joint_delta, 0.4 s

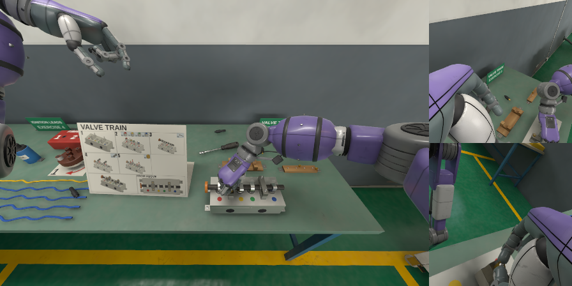R joints 93 37 -103 93 122 -62 -84, 377 -56 109, -3 4 -100, -58 82 5, 0, tips 18 36 106, 19 56 108, 6 43 68, -10 40 60. L joints 90 41 -20 73 102 -111 13, 461 224 488, -40 -49 -77, -77 64 0, 25, tips 15 -19 125, 15 -75 125, 6 -43 74, -10 -40 66. Torso joints 514. Base. Head 0 42. Camera 116 0 576, 74 0 -67, 0 -100 0

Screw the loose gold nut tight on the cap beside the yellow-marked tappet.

R527573449609425693742500t502519488i504480486m500500497r500501497 L501500500499500500500499t500500500i500500500m500500500r500500500 B500500500 E500500
